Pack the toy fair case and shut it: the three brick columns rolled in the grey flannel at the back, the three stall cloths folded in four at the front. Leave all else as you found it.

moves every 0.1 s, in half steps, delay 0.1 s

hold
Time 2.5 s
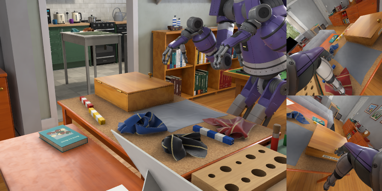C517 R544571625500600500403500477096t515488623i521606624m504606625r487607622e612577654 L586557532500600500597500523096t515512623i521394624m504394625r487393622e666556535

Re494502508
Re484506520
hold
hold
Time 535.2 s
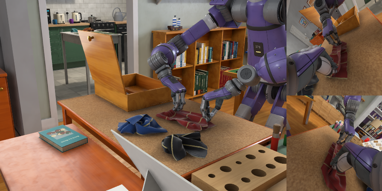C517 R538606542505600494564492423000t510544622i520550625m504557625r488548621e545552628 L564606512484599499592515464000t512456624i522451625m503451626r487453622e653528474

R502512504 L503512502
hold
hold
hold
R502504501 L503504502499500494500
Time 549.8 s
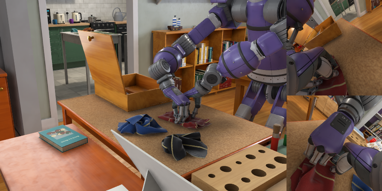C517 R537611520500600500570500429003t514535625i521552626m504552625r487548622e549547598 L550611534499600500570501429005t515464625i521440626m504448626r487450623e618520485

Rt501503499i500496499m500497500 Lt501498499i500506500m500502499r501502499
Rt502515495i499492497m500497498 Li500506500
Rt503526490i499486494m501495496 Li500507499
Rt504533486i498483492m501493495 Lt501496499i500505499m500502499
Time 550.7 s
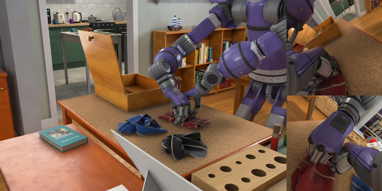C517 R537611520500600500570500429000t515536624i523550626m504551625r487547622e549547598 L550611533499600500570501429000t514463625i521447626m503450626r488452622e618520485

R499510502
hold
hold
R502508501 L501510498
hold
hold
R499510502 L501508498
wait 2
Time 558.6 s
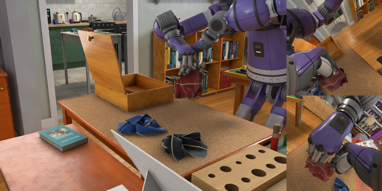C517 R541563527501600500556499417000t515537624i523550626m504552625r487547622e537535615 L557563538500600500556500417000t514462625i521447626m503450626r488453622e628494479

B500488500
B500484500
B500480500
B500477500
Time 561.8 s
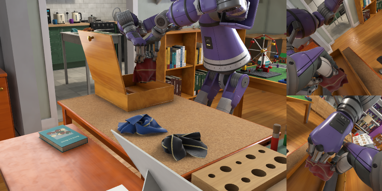C517 R497563595501600500556499417000t515537624i523550626m504552625r487547622e493535683 L512563606500600500555500417000t514462625i521447626m503450626r488453622e583494546

R502510497 L502510497
R504520493 L504520493
R509534489 L508534488
R512542486 L509542487
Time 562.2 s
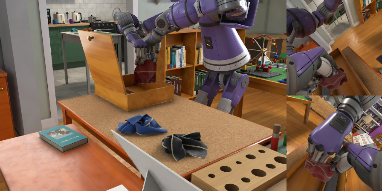C517 R497567594501600500556499417000t514537624i523550626m504552625r487547622e493536682 L513567604500600500555500417000t514462625i521447626m503450626r488453622e584496545

R513550484 L510548485500498500500
R510548485499500502500 L512548486
R509544487 L512544486e504518498
R508540488 L508540488
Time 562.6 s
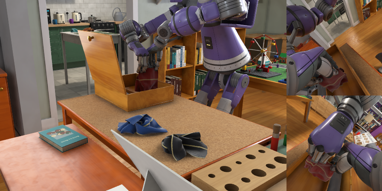C517 R500577591500600500556500417000t514537624i523550626m504552625r487547622e496541680 L515577601500600500556500417000t514462625i521447626m503450626r488453622e585501544

R507536493 L506536492
R502534497 L503534495
R499528502 L499528502
R496526507 L494524508
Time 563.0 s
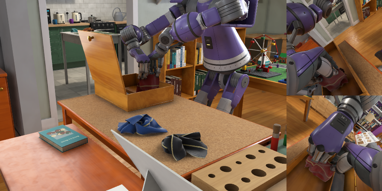C517 R500584590500600500556500417000t514537624i523550626m504552625r487547622e498544680 L516584600500600500556500417000t514462625i521447626m503450626r488453622e585505544

R490520515 L490520515
R486514522 L487516520
R483514525 L483514525
R483514525502500501500 L482512524e471500515
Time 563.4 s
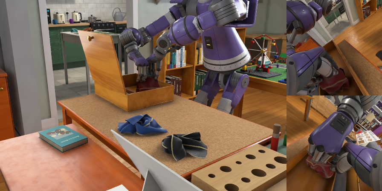C517 R498587594500600500556499417000t514537624i523550626m504552625r487547622e498545683 L514587604500600500556500417000t514462625i521447626m503450626r488453622e580507546

R483514525 L482514527e466500518
R481514526 L483514525
R481514526 L482514527
R482518527 L482518527
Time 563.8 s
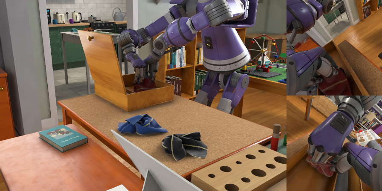C517 R494590599500600500556500417000t514537624i523550626m504552625r487547622e498546687 L510590609500600500556500417000t514462625i521447626m503450626r488453622e574508550

R482520527 L482520527
R482520527 L482520527
R481518528 L481518526
R481518528 L482518527
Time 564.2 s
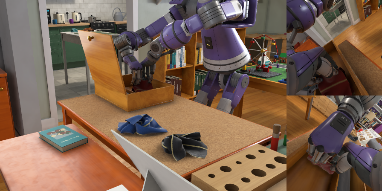C517 R490594604500600500556500417000t514537624i523550626m504552625r487547622e498547692 L506594615500600500556500417000t514462625i521447626m503450626r488453622e569511554

R482518527 L482518527
R481518526 L482518527e472508525
R483520525 L482520527e473510526
R482522527 L481520526e476512525
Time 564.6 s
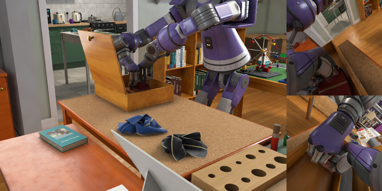C517 R487598610500600500556500417000t514537624i523550626m504552625r487547622e498548696 L502598621500600500556500417000t514462625i521447626m503450626r488453622e563513559

R482522527 L482520527
R482520527 L483520525
R483520525 L483520525
R483520525 L482520527
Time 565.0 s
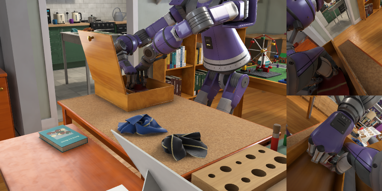C517 R483602615500600500556500417000t514537624i523550626m504552625r487547622e499549699 L499602626500600500556500417000t514462625i521447626m503450626r488453622e559516564

R483518525 L482518524e488532521
R482514524 L485516523e492532519
R483512522 L486512522e490520519
R486510522 L485508523
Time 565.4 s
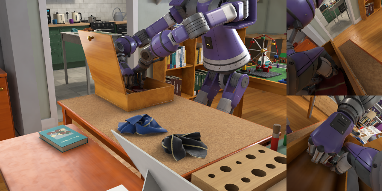C517 R480606620500600500556500417000t515537624i523550626m504552625r487547622e499549701 L496606631500600500556500417000t514463625i521447626m503450626r488453622e557522568

R487510523 L485510523
R486508522 L486508522
R488508518 L489508517
R490506512 L491506511i499517492m502511494
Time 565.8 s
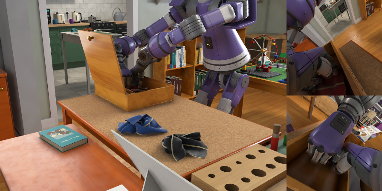C517 R477607625500600500556500417000t515537624i523550626m504552625r487547622e499549704 L493607635500600500556500417000t514462625i521447626m503449626r488453622e554524572

L496504507
hold
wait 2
R499500502 L499502502
R498498503t503522491i497489495m500496497r500504500 L498500503t502477491i499511495m499506496r499496500
